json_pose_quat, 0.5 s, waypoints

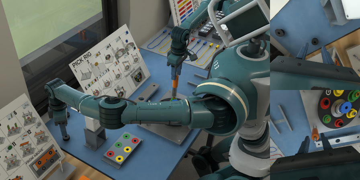R 351 -117 937, 0 1 -100, -1 100 1, 38. L 599 372 868, 0 0 -100, -71 70 0, 44. Base. Camera -139 934 1780, 44 -64 -63, -83 -56 -1
{"right": {"position": [0.351, -0.117, 0.937], "rotation": [0.000, 0.004, -1.000, -0.003], "gripper": 0.038}, "left": {"position": [0.599, 0.372, 0.868], "rotation": [0.001, -0.385, 0.923, 0.001], "gripper": 0.044}, "base": [0.000, 0.000, 0.000]}

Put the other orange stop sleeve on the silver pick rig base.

{"right": {"position": [0.412, -0.133, 0.984], "rotation": [0.001, 0.004, -1.000, -0.003], "gripper": 0.042}}
